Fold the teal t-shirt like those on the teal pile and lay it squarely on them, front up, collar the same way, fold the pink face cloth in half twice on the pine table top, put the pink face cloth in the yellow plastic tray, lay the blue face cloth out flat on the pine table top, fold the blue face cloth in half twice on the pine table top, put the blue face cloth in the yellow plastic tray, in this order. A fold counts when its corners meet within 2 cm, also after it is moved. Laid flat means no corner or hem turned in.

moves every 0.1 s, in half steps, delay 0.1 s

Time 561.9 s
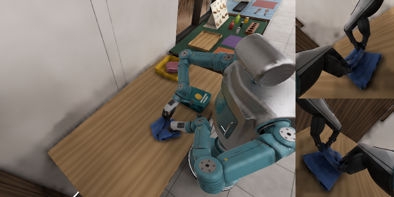C549 R519713391484596477417475450000t516536625i524552626m503550625e559662487 L525713369478596517595526481002t515467625i517450625m504451625e545649288

R510516506496502506500 L512518499500498508500e499516510
R510514506498502506500 L512516499502500506500
R508512506498500506500 L510514497502500506500
R508512506498500504500 L508514496
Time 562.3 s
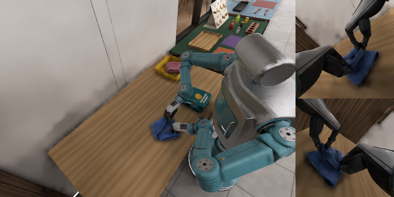C549 R521716392480594474418469451000t516536625i524552626m503550626e562665488 L527717369472594518593531482002t515467625i517450625m504450626e545653290

R504512506498500504500 L506512498500500504500
R502510506 L504512496
R500506504
R500502504500502500500 L502502496
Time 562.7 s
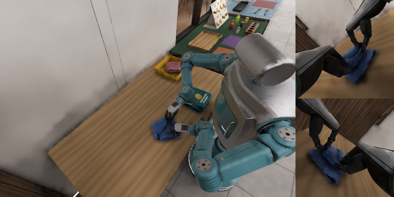C549 R523718392477593473419466451000t516536625i524552626m503550626e565668489 L528719369469593519592534482002t516467625i517450625m504450626e546656291

hold
hold
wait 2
L502504498
L504504500498500496500t501488496i503506497m500500498
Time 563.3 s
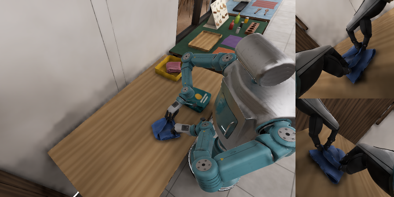C549 R523719392477593472419466452000t516536625i524552626m503550626e565668489 L529719369469593519592534482002t516467625i517450625m504450626e546656291

L508504498496500494500t500500499i503494500m500489500
L510502499496502492500t499508500i502483501m500487500
L512502497498504492500t498510500i501483500m500484500
L512502497499506490500t498510500i501485499m501486499
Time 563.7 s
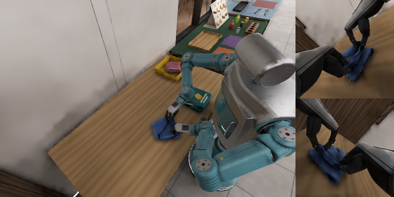C549 R523719392477593473419466452000t516536625i524552626m503550626e565668489 L530720370473595517593530481011t517468624i520442626m504441625e546656291

L516502499497506488500t499504500i501495499m500493500e496482496
L520500499497506488500t500501500m500499500
L522500499497506486500t500499500i500502500
L522498499497506486500
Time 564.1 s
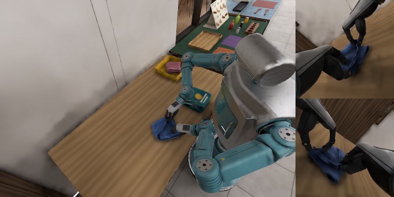C549 R522718393477593473419466452000t516536625i524551626m503550626e565668489 L534720369482597517595522476032t515476624i521430625m504430625e545654290

L520498501497504488500
L518500503497504490500
L516498503496504492500
L516496501496504492500
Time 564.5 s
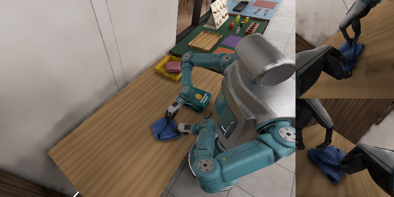C549 R522718393477593473419466452000t516536625i524551626m503550626e565668489 L539720369491599515595513473030t515475624i521431625m504431625e545652290

L514496501496504492500
L510496499497504490500
L508492496497504490500e498478494
L506488492497504490500e498470492
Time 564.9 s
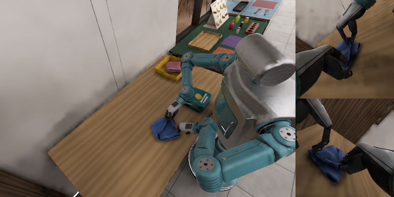C549 R522718393477593473419466452000t516536625i524551626m503550626e565668489 L542720369498599512595506469030t515475624i521431625m504431625e545650290

L502482492497506490500
L501478490497508490500
L501478490496508492500
L499480490498508494500
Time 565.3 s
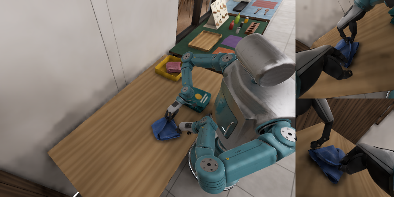C549 R522718393477593473419466452000t516536625i524551626m503550626e565668489 L543716367506599510594498465030t515475624i521431625m504431625e545643287

L494482492498508496500
L491484490498508496500
L487484485498510498500
L483484479500510498500
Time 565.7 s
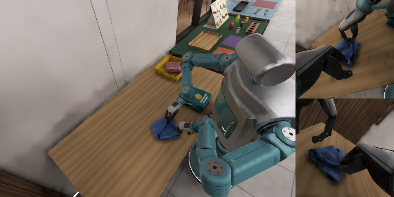C549 R522718393477593473419466452000t516536625i524551626m503550626e565668489 L542712365510599508591494460030t515475624i521431625m504431625e547638283

L477486475500510498500
L473486473500512500500
L471488471500514500500
L468488468500514500500
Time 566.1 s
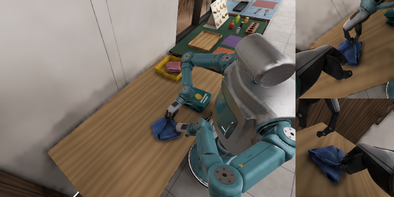C549 R522718393477593473419466452000t516536625i524551626m503550626e565668489 L538709360512599507588493452030t515475624i521431625m504431625e551633276

L464490466500514500500e523470471
L466490468500512500500
L477494479500508500500
hold
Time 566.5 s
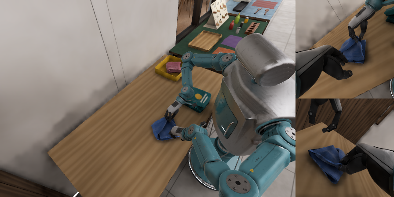C549 R522718393477593473419466452000t516536625i524551626m503550626e565668489 L531706353512599506582493443030t515475624i521431625m504431625e556628270

hold
hold
L490500503502508500500
L478500507504516500500
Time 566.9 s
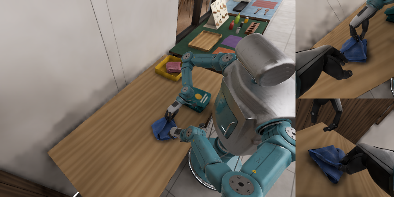C549 R523718393477593473419466452000t516536625i524551626m503550626e565668489 L530706352512599506581493442030t515475624i521431625m504431625e556627270

L472500509504520498500
L472500507504520498500
L472498507506520500500e496498506
L472498507506520500500e494514506
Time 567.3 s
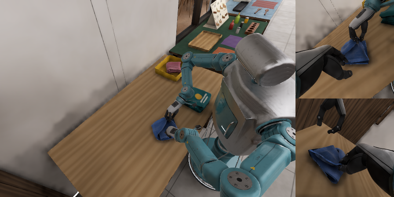C549 R522718393477593473419466452000t516536625i524551626m503550626e565668489 L524706354514599507573494432030t515475624i521431625m504431625e555625272

L472500509506518500500
L472500509506518500500
L472500507506520500500
L472500507506520500500
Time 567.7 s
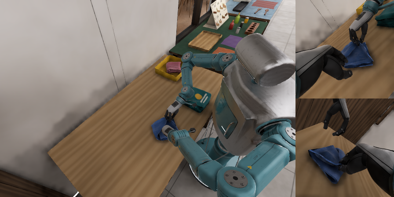C549 R522718393477593473419466452000t516536625i524551626m503550626e565668489 L518706356515598509563497422030t515475624i521431625m504431625e554627273

L474500507506520500500
L474500509506520500500
L474500509506520500500
L474502507506520500500
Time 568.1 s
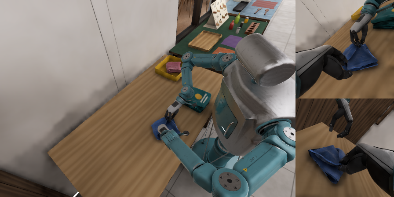C549 R523718393477593473419466452000t516536625i524551626m503550626e565668489 L513706357517598511551501414030t515475624i521431625m504431625e552635274

L472502507506520502500
L472502507506520502500
L472500509506520500500
L472500509506520500500
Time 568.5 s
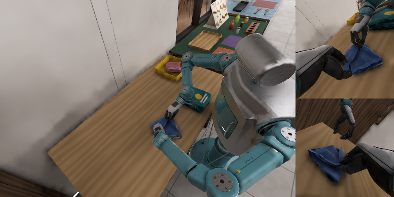C549 R523718393477593473419466452000t516536625i524551626m503550626e565668489 L507706359518598513537506407030t515475624i521431625m504431625e550643277

L474502507506518502500
L472502507506518502500
L472502507506520500500
L472502509506520500500
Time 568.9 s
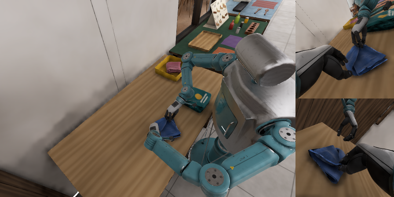C549 R523718393477593473419466452000t516536625i524551626m503550626e565668489 L501706361519597515524510403030t515475624i521431625m504431625e547649284

L472502509506518502500
L472500507506518502500
L472500507506518502500
L472502509506518502500
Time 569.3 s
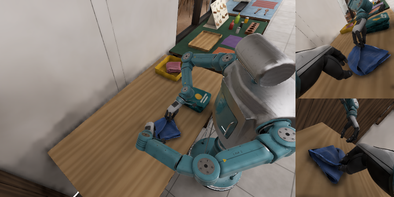C549 R523718393477593473419466452000t516536625i524551626m503550626e565668489 L495706362521596517509515402030t515475624i521431625m504431625e544653295

L476502509506518502500
L478502505504514500500
L486500501502508500500
L496498502
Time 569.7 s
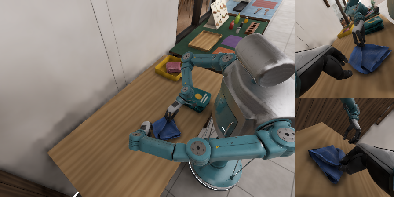C549 R522718393477594473419466452000t516536625i524551626m503550626e565668489 L489707364522596519496520402030t515475624i521431625m504431625e541654315

hold
hold
hold
hold
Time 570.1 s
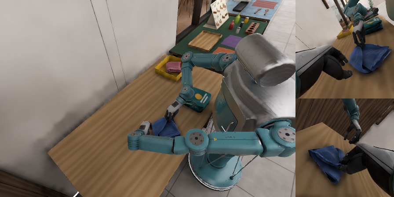C549 R522718393477593473419466452000t516536625i524551626m503550626e565668489 L489706364522596519495520402030t515475624i521431625m504431625e542654321

L500502504496492498500
L499502510492484496500
L499502512490480494500
L499500516490480494500
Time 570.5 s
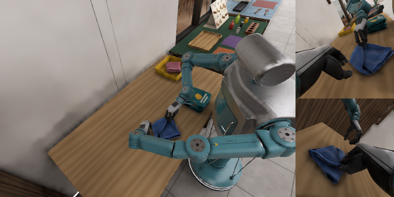C549 R522718393477593473419466452000t516536625i524551626m503550626e565668489 L489707365523596517503516401030t515475624i521431625m504431625e541654314

L499502516490480494500
L499504512488480493500
L499504512488480495500e499484486
L499504514490480496500e499484488
